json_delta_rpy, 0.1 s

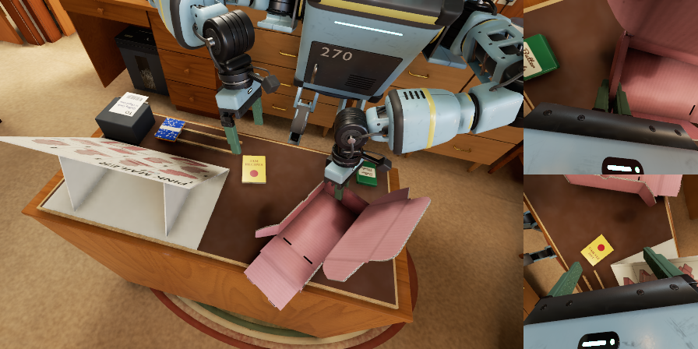R 483 -222 203, 14 24 -96, 98 -17 10, 110. L 482 45 59, 13 22 -97, 87 -48 1, 9. Base. Camera 894 -115 625, -58 -9 -81, -25 97 7

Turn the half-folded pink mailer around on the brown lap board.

{"left": {"position": {"x": -0.2, "y": 20.4, "z": -0.2}, "rotation": {"roll": -0.1, "pitch": 0.0, "yaw": -6.9}, "grip": 0.06}}
